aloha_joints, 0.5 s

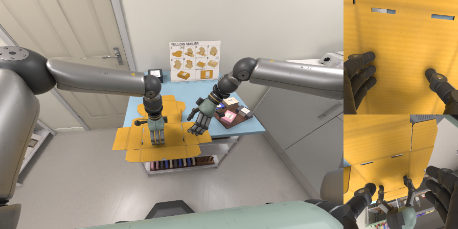R joints 107 54 -108 110 -57 35 -21, 469 -141 106, -17 56 -81, -98 1 22, 79, tips 0 -49 145, 23 47 147, 0 48 147, -23 48 147. L joints 107 13 -113 102 -68 12 -2, 485 28 20, -1 0 -100, 100 1 -1, 79, tips 0 49 145, 23 -48 147, 0 -48 147, -23 -48 147. Torso joints 684. Base. Head -6 47. Camera 132 -10 550, 68 -7 -73, -10 -99 0
[1.861, 0.231, -1.974, 1.773, -1.184, 0.218, -0.040, 0.63, 0.000, 0.049, 0.145, 0.023, -0.048, 0.147, 0.000, -0.048, 0.147, -0.023, -0.048, 0.147, 1.870, 0.942, -1.885, 1.923, -0.998, 0.604, -0.361, 0.63, 0.000, -0.049, 0.145, 0.023, 0.047, 0.147, 0.000, 0.048, 0.147, -0.023, 0.048, 0.147, 0.684, 0.000, 0.000, 0.000, -0.101, 0.819]

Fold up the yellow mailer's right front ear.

[1.840, 0.232, -1.989, 1.774, -1.167, 0.189, -0.039, 0.66, 0.000, 0.050, 0.145, 0.023, -0.050, 0.147, 0.000, -0.050, 0.147, -0.023, -0.046, 0.147, 1.810, 1.294, -1.944, 2.166, -0.948, 0.598, -0.466, 0.62, 0.000, -0.050, 0.145, 0.023, 0.048, 0.146, 0.000, 0.048, 0.147, -0.023, 0.048, 0.147, 0.685, 0.000, 0.000, 0.000, -0.101, 0.819]
